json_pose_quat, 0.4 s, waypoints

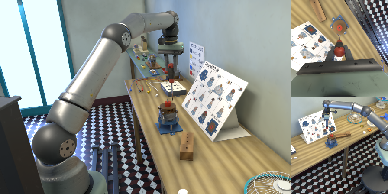R 656 -233 299, 0 0 -100, 21 98 0, 29. Base. Camera -439 -409 610, 89 25 -38, 25 -97 -7
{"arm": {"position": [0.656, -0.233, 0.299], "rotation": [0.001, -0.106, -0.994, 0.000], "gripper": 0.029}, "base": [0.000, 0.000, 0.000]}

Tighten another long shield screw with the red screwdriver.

{"arm": {"position": [0.655, -0.235, 0.299], "rotation": [0.000, 0.332, -0.943, 0.000], "gripper": 0.021}}
